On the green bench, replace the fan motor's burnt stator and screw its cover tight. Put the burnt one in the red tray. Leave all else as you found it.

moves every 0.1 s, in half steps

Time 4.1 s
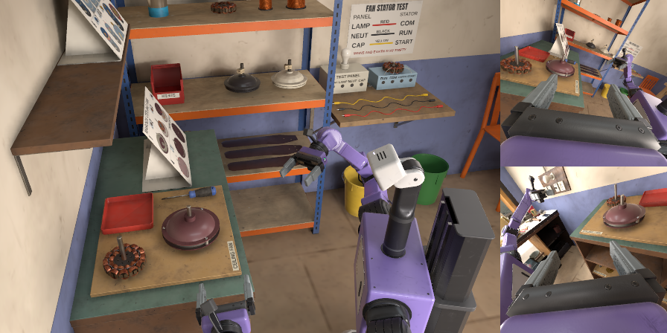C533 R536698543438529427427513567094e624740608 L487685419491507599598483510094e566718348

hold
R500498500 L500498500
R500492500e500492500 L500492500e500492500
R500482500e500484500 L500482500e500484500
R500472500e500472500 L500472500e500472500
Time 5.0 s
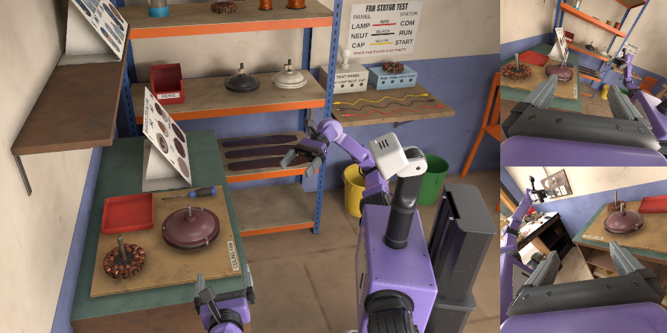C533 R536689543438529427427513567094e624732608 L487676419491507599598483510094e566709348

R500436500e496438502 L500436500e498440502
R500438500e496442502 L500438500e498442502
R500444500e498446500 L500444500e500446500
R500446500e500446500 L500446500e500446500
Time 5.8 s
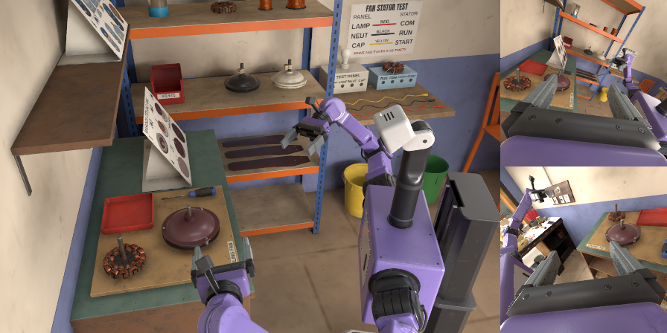C533 R536669543438529427427513567094e624712608 L487656419491507599598483510094e565689349

R500452500e500452500 L500452500e500452500
R500454500e500454500 L500452500e500452500
R500452500e500454500 L500452500e500452500
R500452500e500452500 L500452500e500454500
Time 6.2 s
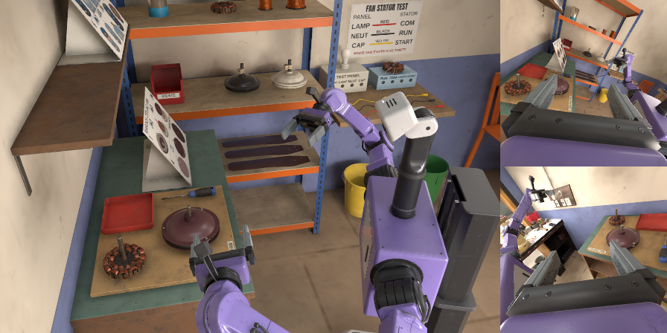C533 R536660543438529427427513567094e624703608 L487647419491507599598483510094e565681349

R500452500e500452500 L500454500e500454500
R500454500e500454500 L500454500e500454500
R500454500e500454500 L500454500e500454500
R500454500e500454500 L500452500e500454500
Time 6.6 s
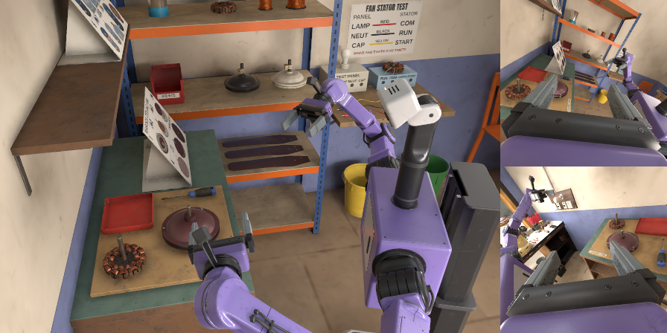C533 R536651543438529427427513567094e624695608 L487638419491507599598483510094e565672349

R500454500e500454500 L500454500e500454500
R500454500e500454500 L500454500e500454500
R500456500e500456500 L502456500e502456498
R500452500e502454500 L502452500e500452498
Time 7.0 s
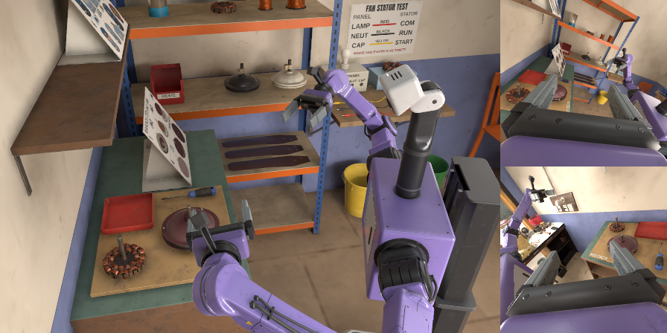C533 R536642543438529427427513567094e624687608 L487630419491507599598483510094e565664349

R502448500e500448500 L500448500e500448500
R500450500e502450500 L500450500e500450500
R500450500e500450500 L500450500e500450500
R500450500e500450500 L500452500e500450500
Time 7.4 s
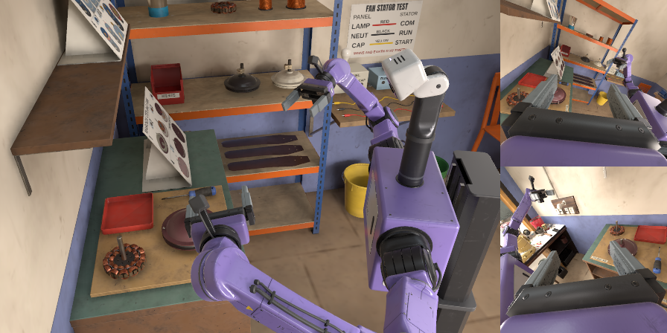C533 R536633543438529427427513567094e624678608 L487621419491507599598483510094e565655349

R500450500e500450500 L500450500e500450500
R500452500e500452500 L500450500e500452500
R500450500e500452500 L500450500e500452500
R500452500e500452500 L500452500e500450500
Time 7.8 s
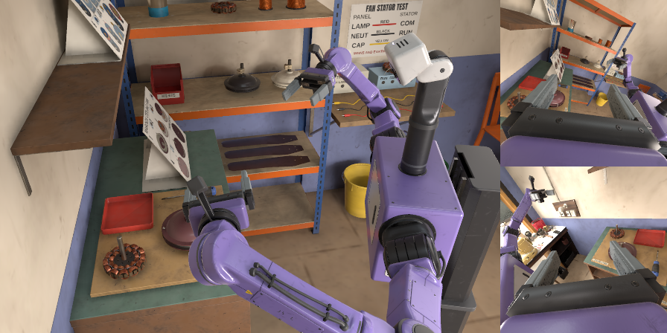C533 R536625543438529427427513567094e624669608 L487612419491507599598483510094e565647349

R500456500e502454500 L500456500e502454498
R500462500e506458498 L500462500e502456498
R500470500e506466498 L500470500e502466498
R500480500e504478498 L500480500e502478498
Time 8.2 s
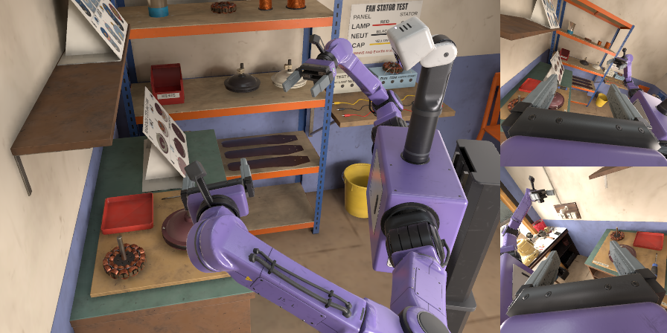C533 R536619543438529427427513567094e624661608 L487606419491507599598483510094e566639348

hold
R500496500
hold
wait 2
B500500499
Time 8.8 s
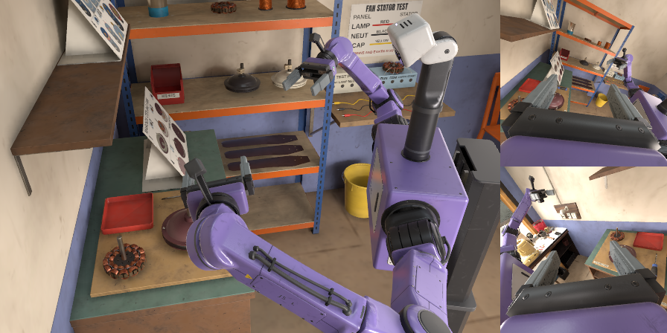C533 R536618543438529427427513567094e624660608 L487605419491507599598483510094e566638348

B500500495
B500500489
B500500482
B500500477
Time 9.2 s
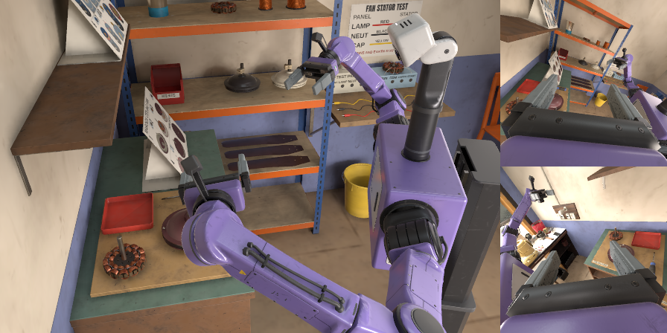C533 R537617545436529429429513569094e628660607 L486605423493507600598483508094e562638350

R502500502 B500500471
L500500502 B500500465
L500500502 B500500459
B500500455
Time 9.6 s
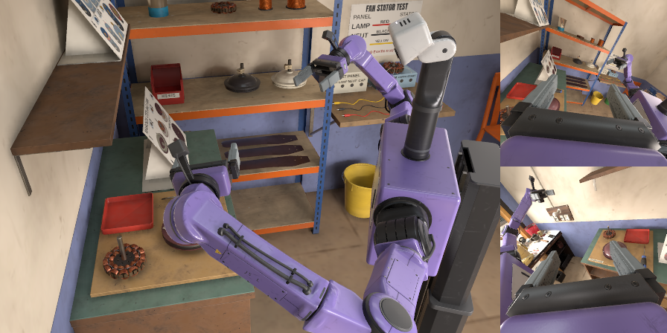C533 R545617552430529435435513575094e640660606 L481605435503507600599483498094e551637355

B500500450
B500500445
B500500439
R502498502 L500498502 B500500435
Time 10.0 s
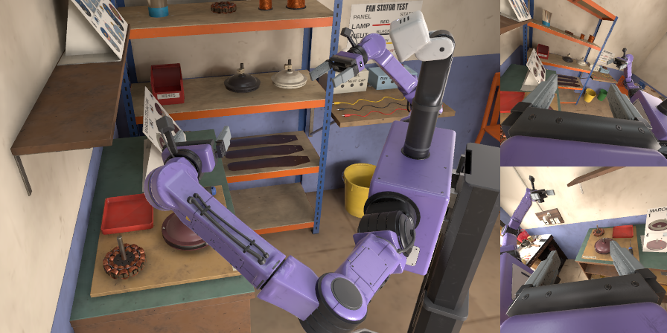C533 R557617562421529446447513584094e660660600 L477605456518507598597483484094e534637366

B500500431
B500500427
B500500423
L502500500 B500500420
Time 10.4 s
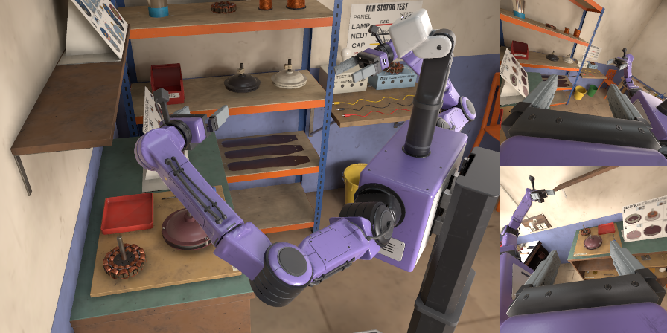C533 R576617572412529463466513593094e685660589 L476605485537507592592483464094e514637385

B500500417
B500500415
B500500412
B500500411
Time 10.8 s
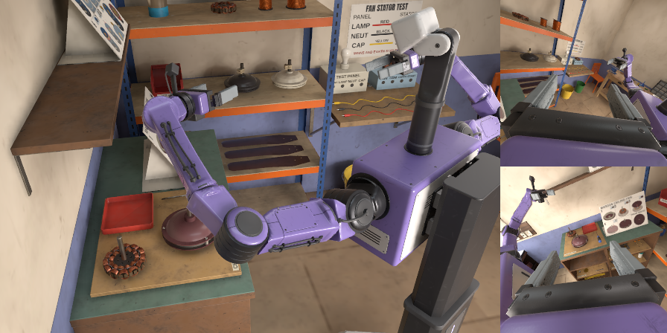C533 R598617578406529482485513598094e710660569 L482605513556507583583483446094e496637412

B500500409
B500500408
B500500407
B500500407
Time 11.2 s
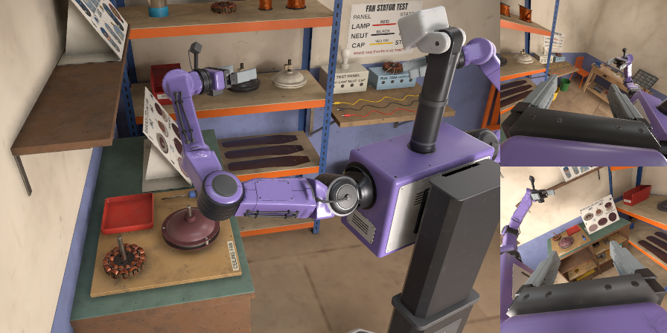C533 R628617579405529510514513598094e731660542 L499605550577507563564483425094e484637444

B500500407
B500500407
B500500408
B500500409
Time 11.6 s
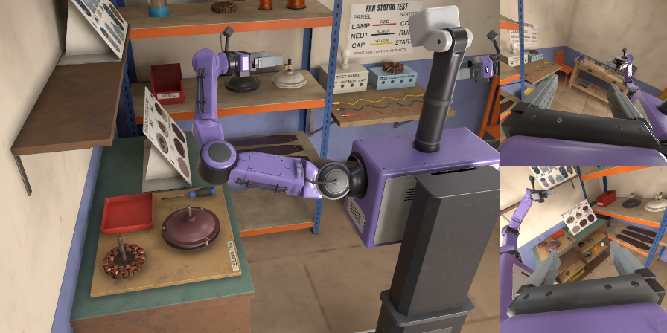C533 R655617572410529534539513591094e745660510 L522605578591507542542483411094e481637479

B500500411
R500500498 B500500413
B500500416
L500500500 B500500418
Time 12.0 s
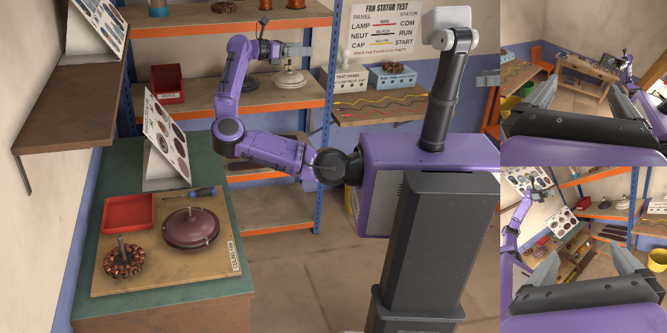C533 R678617560421529555560513579094e750660477 L550605597598507518519483403094e486637512

R500500500 B500500422
B500500425
B500500429
B500500433
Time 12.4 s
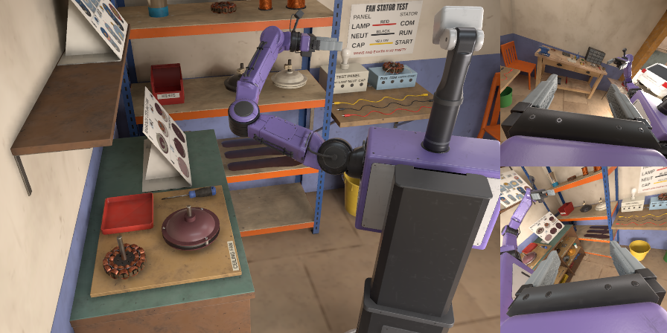C533 R695617545435529570575513565094e748660449 L578605608600507497498483401094e498637539

B500500438
B500500442
B500500447
L498500500 B500500452
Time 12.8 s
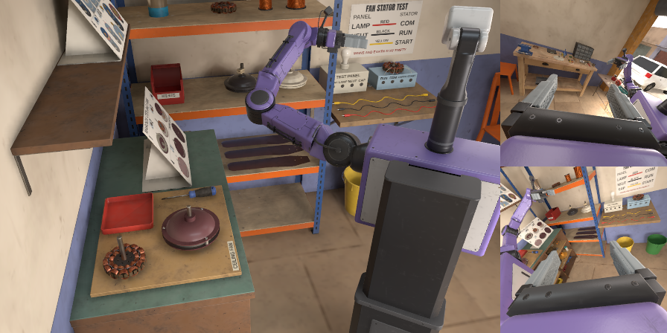C533 R705617531447529580585513551094e742660427 L601605613598507480482483403094e510637558

B500500458
R498500502 B500500463
L498498500 B500500468
B500500474
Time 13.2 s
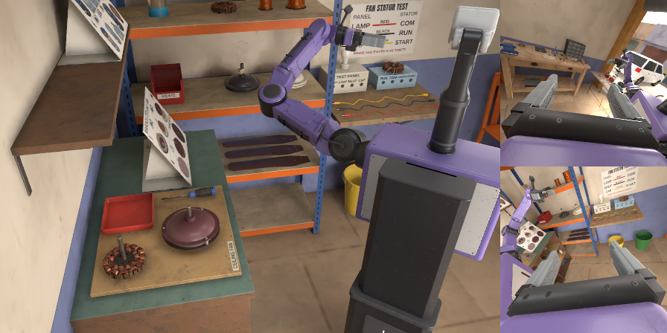C533 R711617521456529585590513542094e736660414 L616605614595507470472483406094e520637569

L498500500 B500500480
L498500500 B500500486
L496500500 B500500492
B500500498
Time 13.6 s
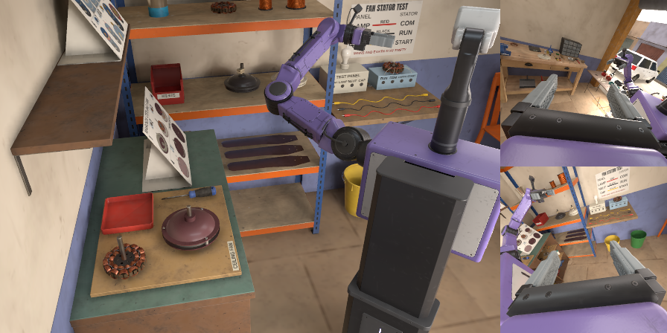C533 R713617517460529587592513538094e734660409 L622605613594507466468483407094e524637573

B501500504
B503500509
R500500502 B504500515
B506500520
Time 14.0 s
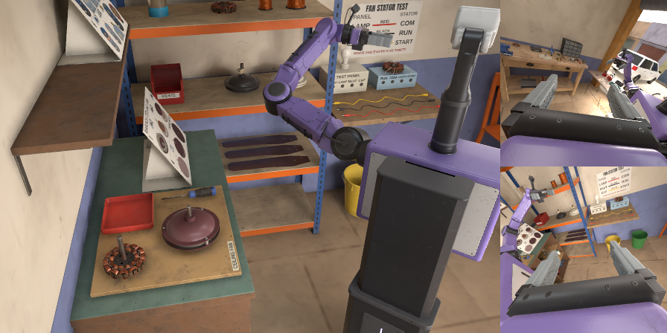C533 R712617519459529586591513539094e735660412 L620604614594507468469483406094e523638572

B507500525
B509500530
R498500502 B510500535
L498500500 B511500540
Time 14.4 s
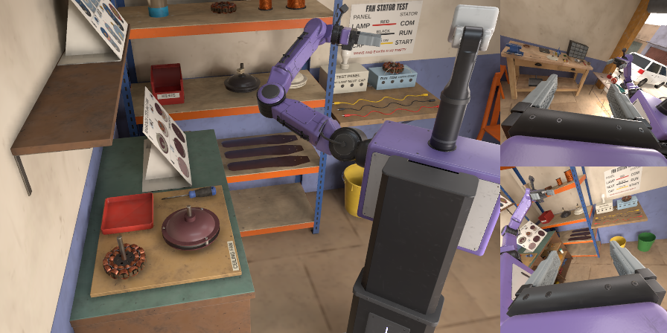C533 R710617530452529583588513546094e742660424 L610605617597507475477483404094e517638567

B513501544
B514501548
B516501552
B516501556
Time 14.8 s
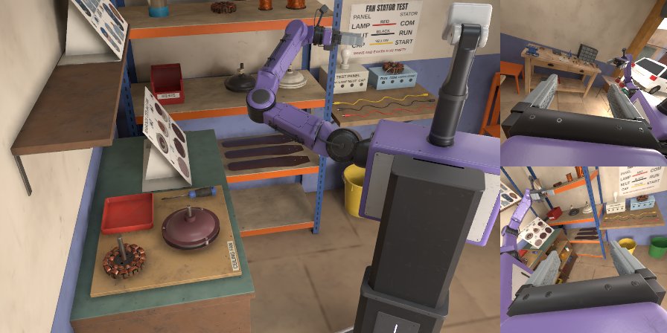C533 R705617546441529576581513558094e750660446 L594605619599507488490483402094e508638557

L498500500 B518501561
B519501565
B520501569
B521501572
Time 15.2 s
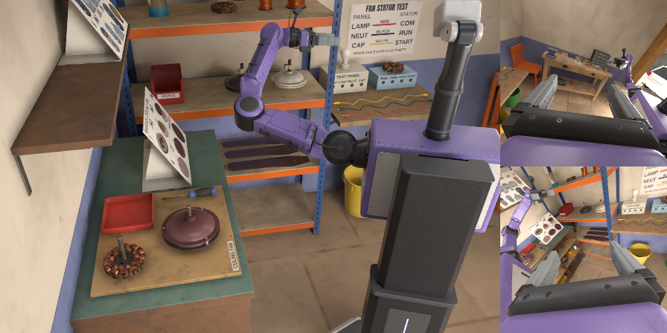C533 R694617568429529564569513571094e756660477 L572605620600507506507483402094e499638543

B522502575
B523502578
R498500502 B524502581
B524502582
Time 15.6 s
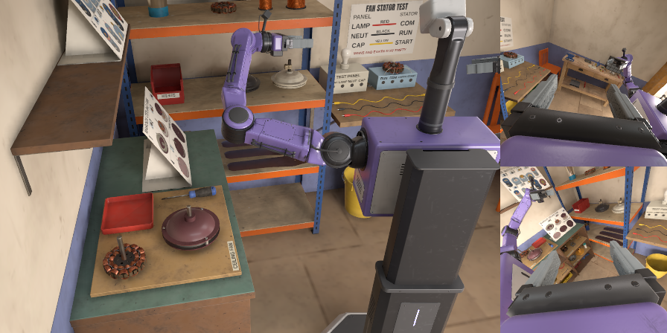C533 R676617591416529547552513584094e757660516 L545605615596507528529483406094e491638524

L498500500 B525502585
B526502587
B527502589
B526503591
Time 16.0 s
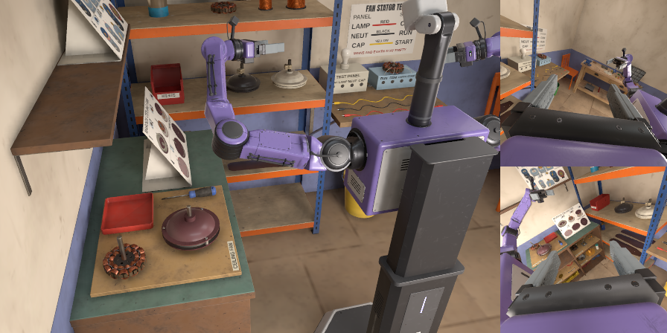C533 R650617611408529525530513595094e747660558 L518605603586507550551483415094e487638502

B526503592
B527503592
B528503591
B528503592
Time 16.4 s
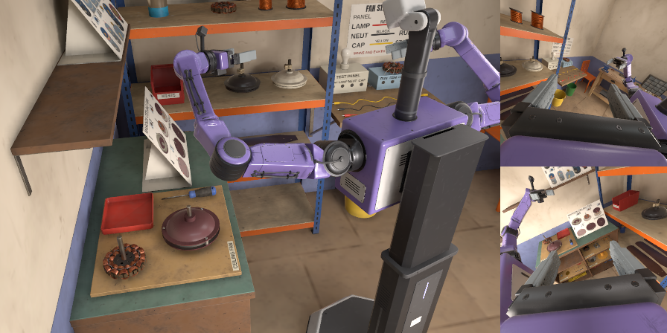C533 R618617625404529500504513599094e725660599 L493605582570507571571483432094e489638477

B527503592
B527503592
B527503592
B527503591
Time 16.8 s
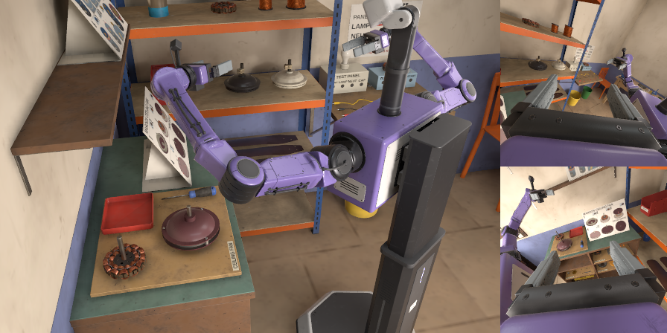C533 R584618630408529475478513597094e694660633 L474605556549507587586483453094e498638453

B526503589
B526503588
B525503586
B525503584
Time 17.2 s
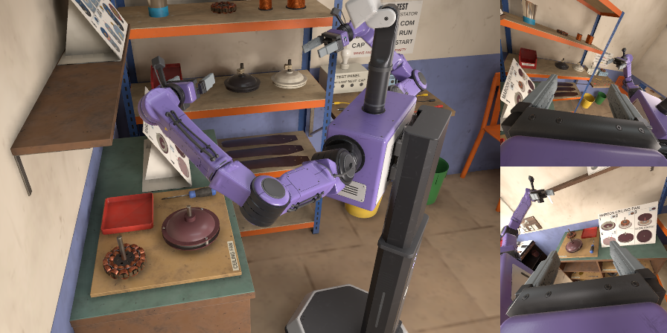C533 R550618627417529453454513588094e656660657 L462605527526507596596483476094e512638434

B524503582
B524503580
B523503577
B522502573
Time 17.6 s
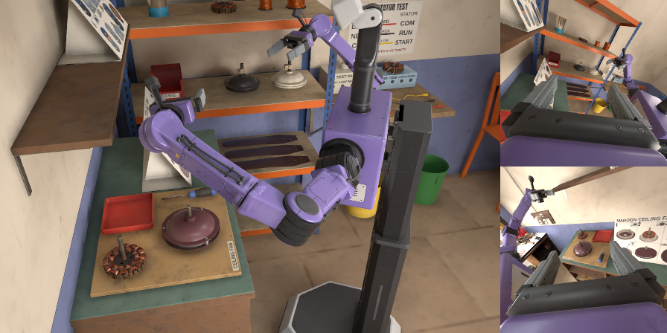C533 R524618618428529437437513577094e617660670 L459605502505507600598483496094e528638419

B520502570
R502498500 B519502567
B518502565
B518502560
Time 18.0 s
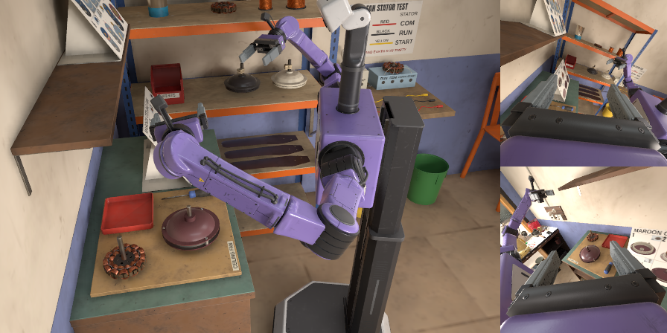C533 R499617602444529422422513561094e583660674 L461605475483507598597483518094e544638411

L500500502 B517502556
B515502552
L500500502 B513502547
R504500502 B512502543
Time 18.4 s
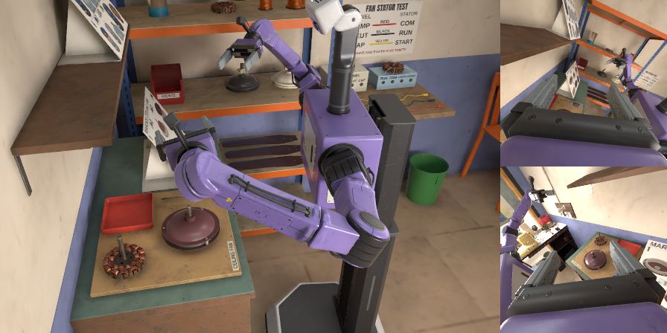C533 R484617588457529415414513548094e556660672 L465605457468507595593483532094e558638406

B511502539
B510502534
B509502529
L500500502 B507502524
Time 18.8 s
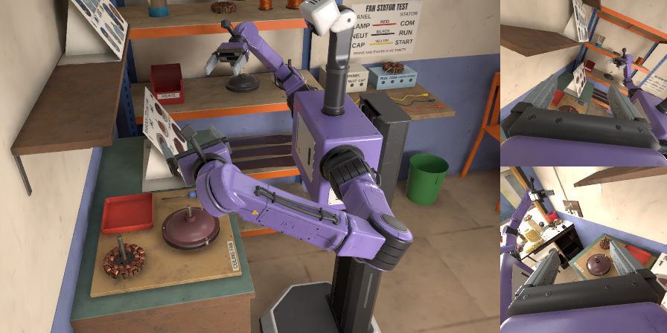C533 R475617578466529411409513539094e538660669 L470605445459507591589483542094e567638404

B505502519
B504501515
R504498502 L500498502 B503501512
L498500502
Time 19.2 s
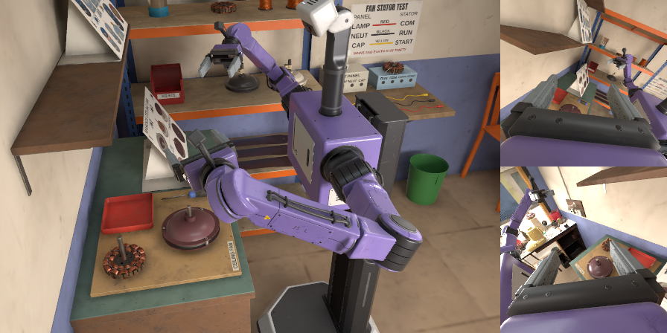C533 R472617574469529409407513536094e531660667 L472605441455507589588483545094e571638404

R500500502
hold
hold
hold
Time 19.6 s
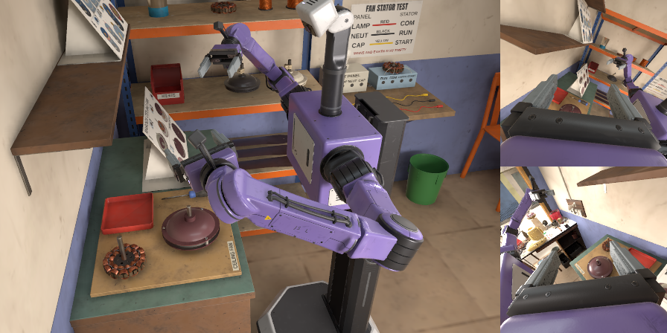C533 R472617574470529409407513535094e530660667 L472605441455507589587483546094e571637404

hold
hold
hold
hold
B500500500
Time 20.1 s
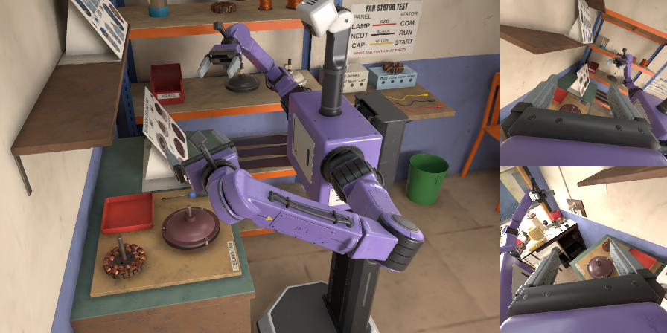C533 R472617573470529409407513535094e530660666 L472605441455507589587483546094e572638404

L498494504502500502500
L493486511503500506500
L488472523505500510500
L481458535509498517500
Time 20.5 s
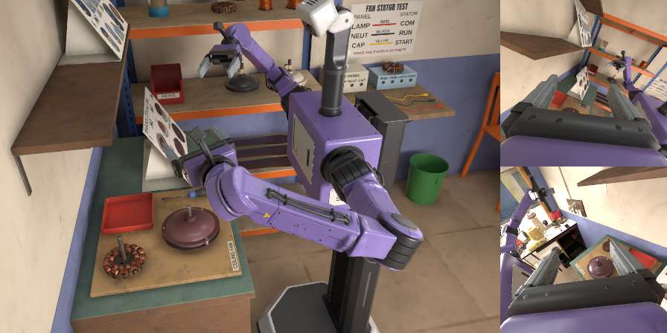C533 R472617573470529409407513535094e530660666 L471603442455504589588485545094e571637404

L476446544510496521500
L472436552514494527500
L465430557516490529500
L459428565520488530500
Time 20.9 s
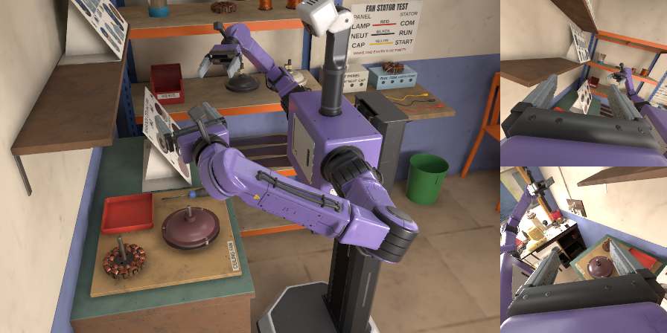C533 R472617573470529409407513535094e530660666 L466590453452489587588496548094e568633405

L452428568520482528500
L446434572518478526500
L440444573516472523500
L434460575513466517500
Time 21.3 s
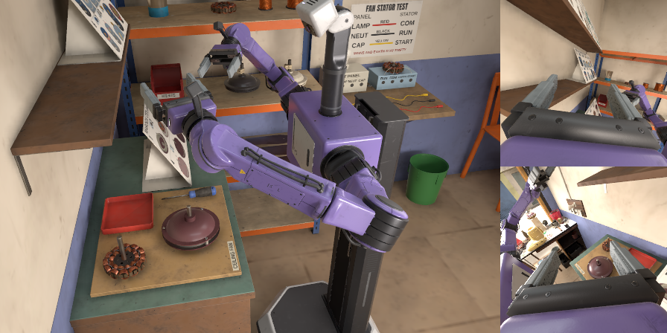C533 R472617573470529409407513535094e530660666 L456579466444472578581503559094e563628406

L430482577507462511500e463470515
L427504578502458502500e460468519
L427532580493458493500e458468521
L433562583483456483500
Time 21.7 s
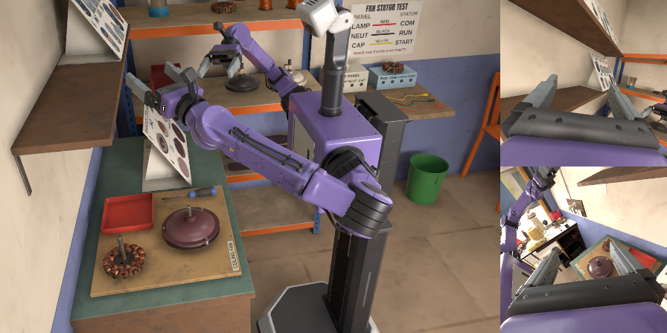C533 R472617573470529409407513535094e530660666 L443580480427471562564504577094e556622410

L443590582474458476500e454474522
L457614583464462469500e454478522
L473636580457468462500e452482524
L493652580449476458500e454482526
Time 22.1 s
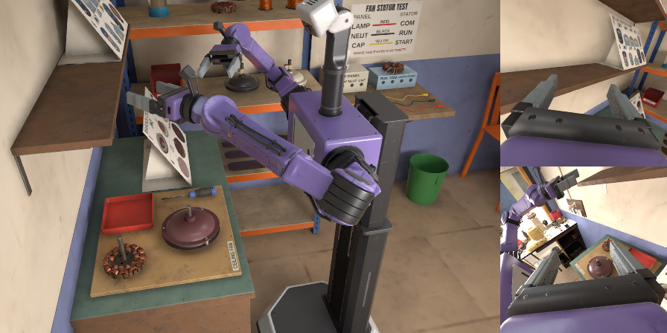C533 R472617573470529409407513535094e530660666 L436597493413494549548511587094e548618414

L516660574444484453500e456484526
L537660567440492451500e458484527
L554656557440498451500e460486525
L566646548442504453500e462490525
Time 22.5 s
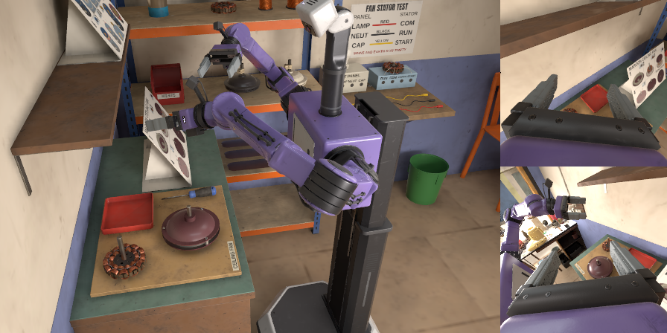C533 R472617573470529409407513535094e530660666 L443629506415538536548531582094e540616419

L573632536445508455500e466492523
L576616528449512458500e468494521
L575598520457514462500e472494520
L567578514464514469500e479496516
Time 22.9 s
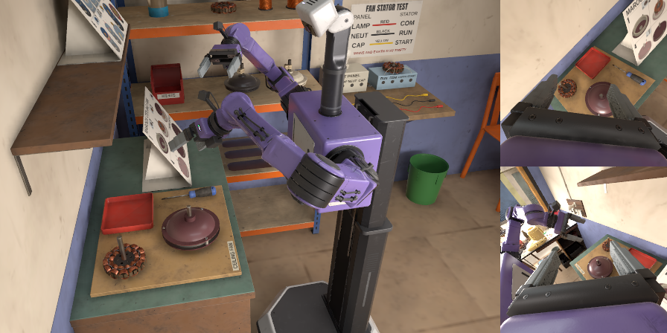C533 R472617573470529409407513535094e530660666 L456649511430567525562540567094e535614422

L555558509472512476500e483498513
L542540503479508482500e487500511
L526524502487506487500
L512512501
